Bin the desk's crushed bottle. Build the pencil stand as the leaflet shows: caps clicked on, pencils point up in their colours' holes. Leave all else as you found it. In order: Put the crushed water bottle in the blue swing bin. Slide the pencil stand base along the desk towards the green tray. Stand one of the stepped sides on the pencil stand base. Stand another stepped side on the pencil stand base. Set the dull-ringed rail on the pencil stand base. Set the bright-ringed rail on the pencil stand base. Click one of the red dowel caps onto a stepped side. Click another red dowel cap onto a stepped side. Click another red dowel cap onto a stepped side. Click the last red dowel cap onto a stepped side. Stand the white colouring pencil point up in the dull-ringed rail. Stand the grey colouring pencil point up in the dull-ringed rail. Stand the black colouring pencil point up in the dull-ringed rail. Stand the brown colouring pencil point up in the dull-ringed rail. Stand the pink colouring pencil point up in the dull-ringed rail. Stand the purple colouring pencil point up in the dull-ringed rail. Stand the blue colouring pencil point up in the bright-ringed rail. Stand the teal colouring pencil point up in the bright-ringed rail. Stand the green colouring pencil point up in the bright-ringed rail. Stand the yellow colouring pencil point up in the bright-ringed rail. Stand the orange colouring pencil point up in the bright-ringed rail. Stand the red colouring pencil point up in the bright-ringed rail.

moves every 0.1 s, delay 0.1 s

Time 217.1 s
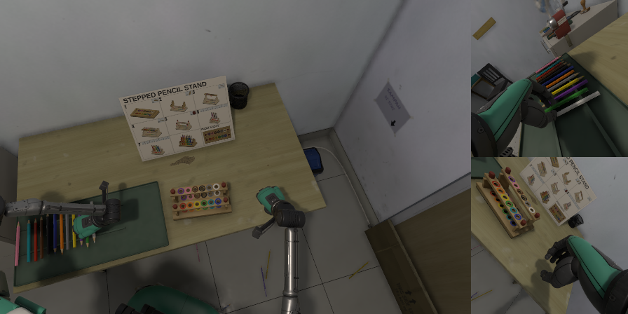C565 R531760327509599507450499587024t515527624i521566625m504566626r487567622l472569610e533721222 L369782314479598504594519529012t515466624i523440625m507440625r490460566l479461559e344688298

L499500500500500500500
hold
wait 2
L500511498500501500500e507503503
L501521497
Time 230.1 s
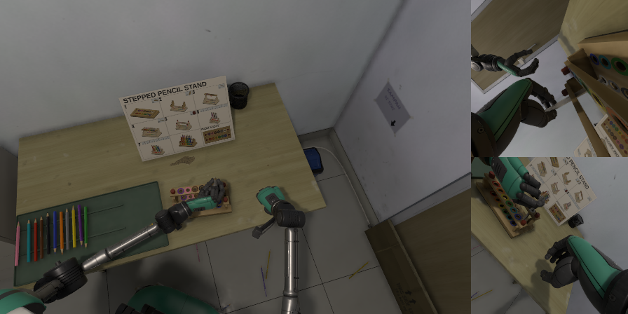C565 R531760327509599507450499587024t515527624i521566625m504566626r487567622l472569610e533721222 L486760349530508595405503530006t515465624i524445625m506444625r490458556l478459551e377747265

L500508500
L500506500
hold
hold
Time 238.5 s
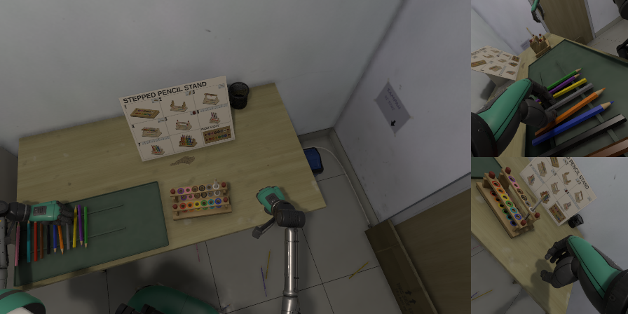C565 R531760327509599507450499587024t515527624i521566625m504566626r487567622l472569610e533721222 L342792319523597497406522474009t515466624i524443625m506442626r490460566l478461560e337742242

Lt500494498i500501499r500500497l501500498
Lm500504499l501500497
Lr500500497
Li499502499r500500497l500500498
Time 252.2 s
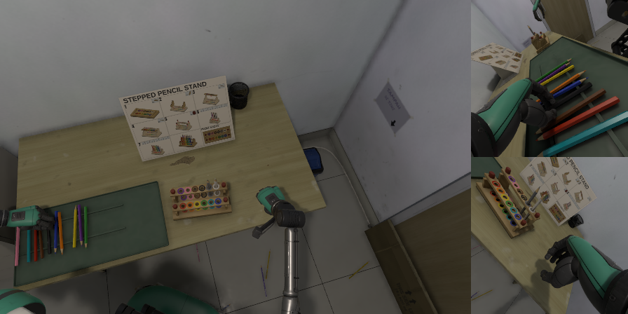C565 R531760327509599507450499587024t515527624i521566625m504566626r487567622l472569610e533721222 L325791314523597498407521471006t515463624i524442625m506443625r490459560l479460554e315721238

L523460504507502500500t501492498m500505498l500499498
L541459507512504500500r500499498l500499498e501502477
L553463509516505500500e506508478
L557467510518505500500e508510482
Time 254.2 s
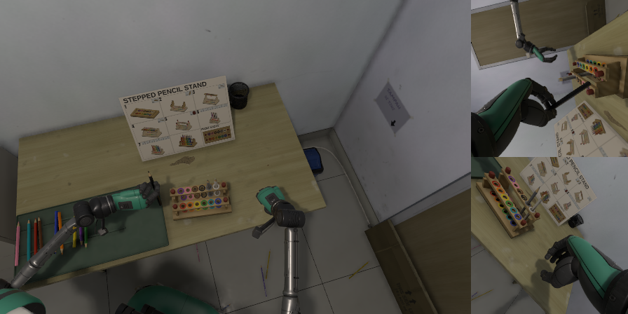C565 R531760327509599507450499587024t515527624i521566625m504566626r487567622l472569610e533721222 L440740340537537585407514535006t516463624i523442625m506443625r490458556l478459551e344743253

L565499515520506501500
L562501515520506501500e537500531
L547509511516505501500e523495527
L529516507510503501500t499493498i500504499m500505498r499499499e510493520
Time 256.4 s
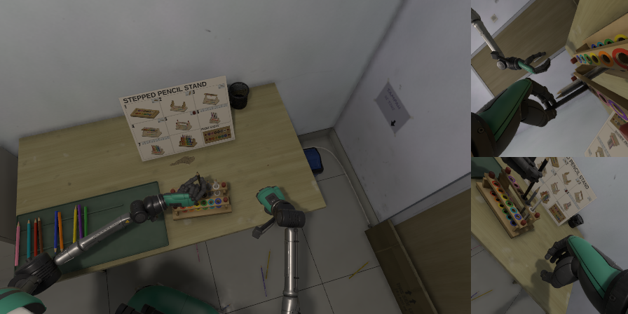C565 R531760327509599507450499587024t515527624i521566625m504566626r487567622l472569610e533721222 L471748347545509589411499546006t515463624i524442625m507443625r489457556l478459551e358742268

L500501500
L501511500
L502521499500501499500e487478526
L501528499e484463542
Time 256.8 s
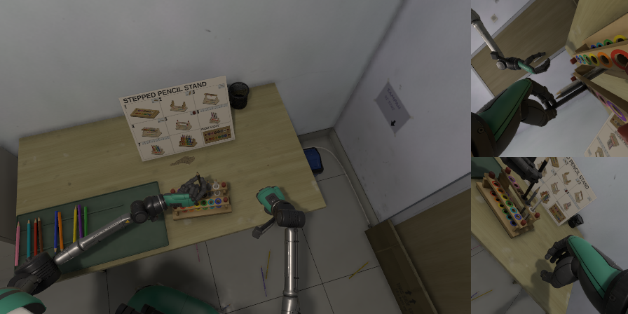C565 R531760327509599507450499587024t515527624i521566625m504566626r487567622l472569610e533721222 L472751346546508588411500546006t516463624i524443625m507443625r489457556l478459551e356739273

L496531503499499501500e490465537
L497523500e499479521
L499515499
L500507499500500500500
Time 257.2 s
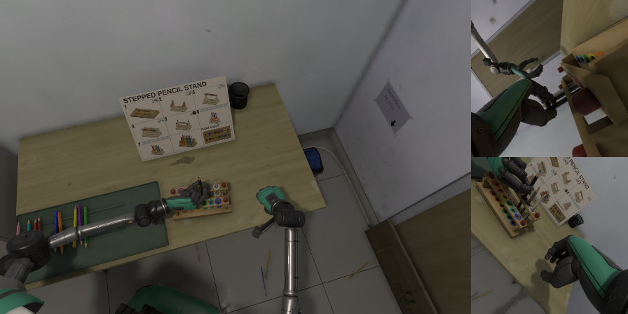C565 R531760327509599507450499587024t515527624i521566625m504566626r487567622l472569610e533721222 L472762347546509589411500546006t516464624i524442625m507443625r489457556l478459551e354729283

hold
L500501500
hold
hold
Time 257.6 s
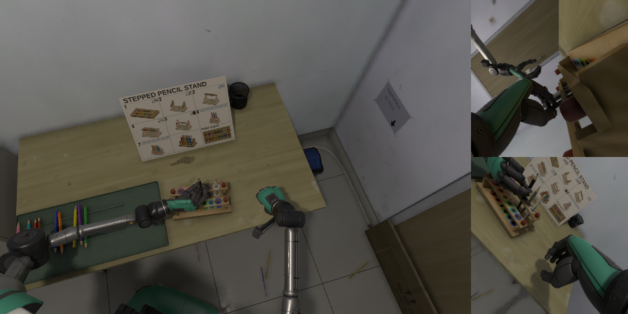C565 R531760327509599507450499587024t515527624i521566625m504566626r487567622l472569610e533721222 L472763347546509589411500546006t516464624i524443625m507443625r489457556l478459551e355729283

hold
L501501500501500501500
L502502500501500503500
L502504499m499506497
L501505499501500501500
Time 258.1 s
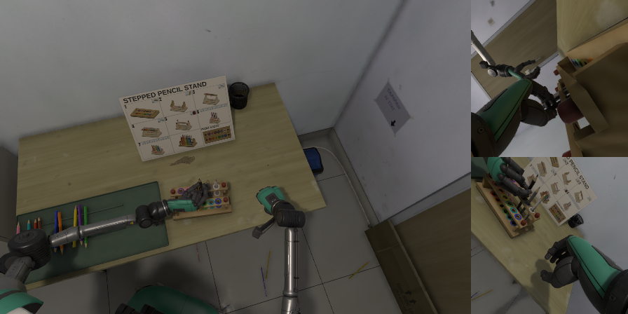C565 R531760327509599507450499587024t515527624i521566625m504566626r487567622l472569610e533721222 L472764347545509589411498546006t516464624i524443625m507443625r489457556l478459551e355730283

L500507500
L500507500
L500504500
L500502499
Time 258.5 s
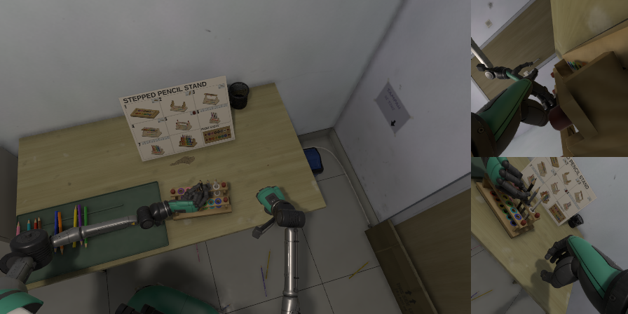C565 R531760327509599507450499587024t515527624i521566625m504566626r487567622l472569610e533721222 L472767347545508589411497546006t516464625i524443625m506443625r489457556l478459551e356730283

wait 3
L500500500t500496499i499502500m500503499
Lt499500500i500501500m500501500
Lt500501500i500499500m500499500
Lt500502500i500498500m500498500
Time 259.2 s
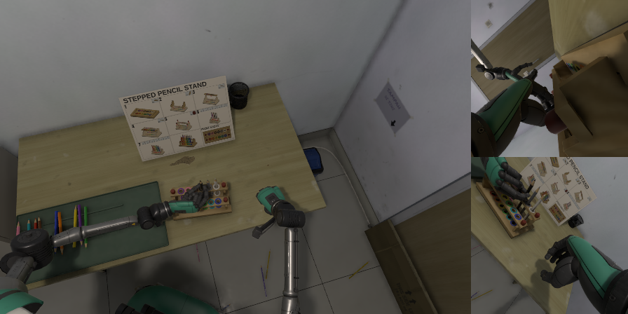C565 R531760327509599507450499587024t515527624i521566625m504566626r487567622l472569610e533721222 L472767347545508589411497546008t515465625i524442626m506443626r489457556l478459551e357730283

Lt500502500i500497500m500497500
Lt500503500i500497500m500497500
Lm500497500r500502502l501501502
Lr500501504l500501503
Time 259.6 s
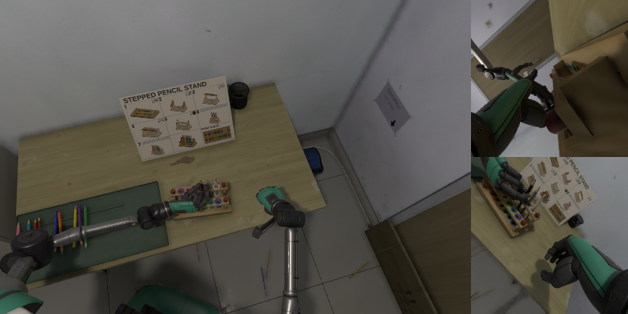C565 R531760327509599507450499587024t515527624i521566625m504566626r487567622l472569610e533721222 L472767347545508589411497546014t515468625i524439625m506439625r490457556l478459551e357730283

Lr500502507l501503504
Ll501501505
Lr500500504
L499500499r500500502l501500503
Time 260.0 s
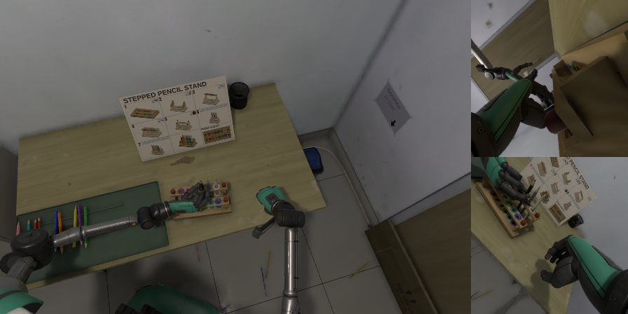C565 R531760327509599507450499587024t515527624i521566625m504566626r487567622l472569610e533721222 L472767347545508589411497546015t515468625i524439625m506438626r490459563l479461557e357730283

L497497494r500500502l500500502
L493491486l500500502
L491486483t500498500i500501500m500501500r500500501
L491482486499500500500r500501501e485511480
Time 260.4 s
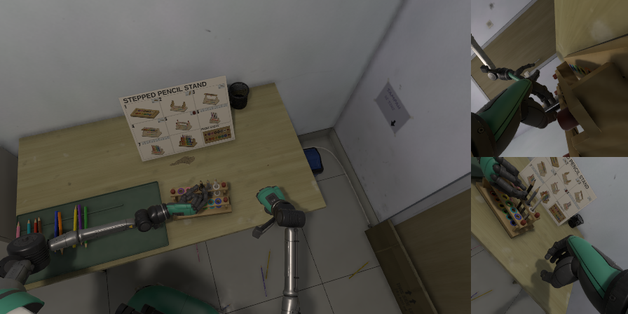C565 R531760327509599507450499587024t515527624i521566625m504566626r487567622l472569610e533721222 L470764342545509589411497546015t515468625i524439625m506438626r490459565l478461559e352733278

L492480490e486500493
L493480492499500500500e484485508
L492481492499499500500e484476516
L479488491494498500500e475474510
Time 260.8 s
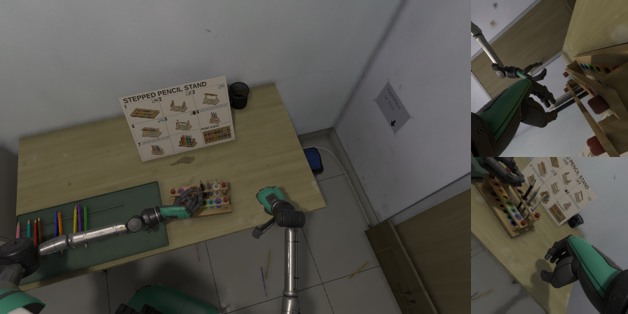C565 R531760327509599507450499587024t515527624i521566625m504566626r487567622l472569610e533721222 L466756338545510589411497545012t516466625i524439625m506439625r490460566l478461559e346728279

L457498489487496500500e461473496
L440506488482495499500e452471484
L435508487480494499500e452470476
L435510488480494499500e457471472
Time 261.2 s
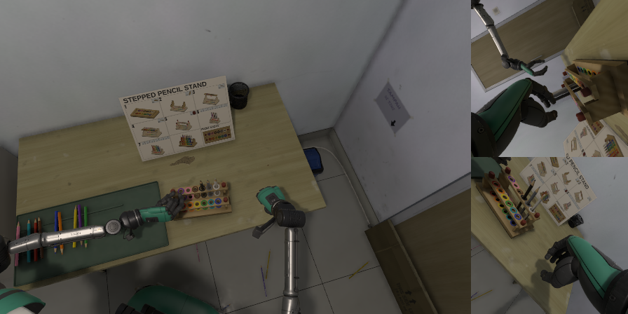C565 R531760327509599507450499587024t515527624i521566625m504566626r487567622l472569610e533721222 L448758334540527587409506540012t516466625i524439625m506439626r490460566l478461559e333719277

L438510489480494499500
L446509490483495500500
L460507493487496500500
L472505495490497499500
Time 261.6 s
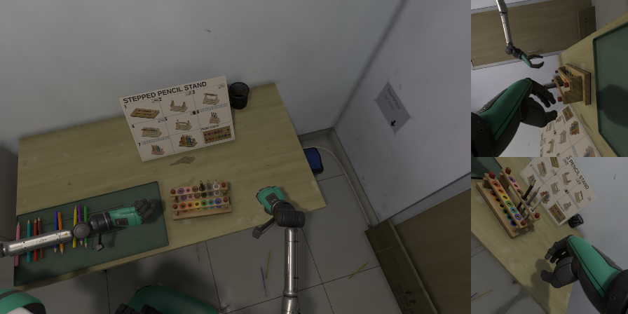C565 R531760327509599507450499587024t515527624i521566625m504566626r487567622l472569610e533721222 L422762330534551579406517529012t516466625i524439625m506439625r490460566l478461559e315706263

L475505496492497499500e492516463
L472506496492497500500
L464507496490496501500
L451507494486496500500e491498461
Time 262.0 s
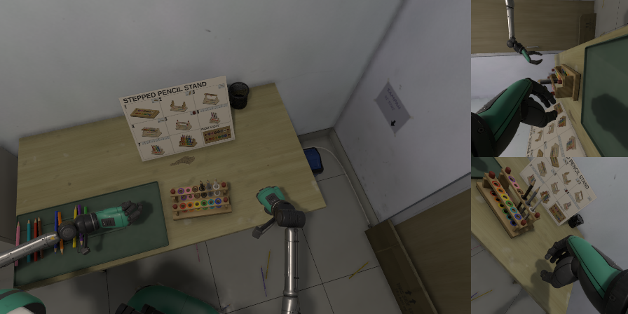C565 R531760327509599507450499587024t515527624i521566625m504566626r487567622l472569610e533721222 L409765327531561573405521523012t516466625i524439625m506439625r490460566l478461559e311711248

L440510492482495499500e492496458
L434511491480493499500e493491463
L434511492480493500500e495490472
L434512492479494500500
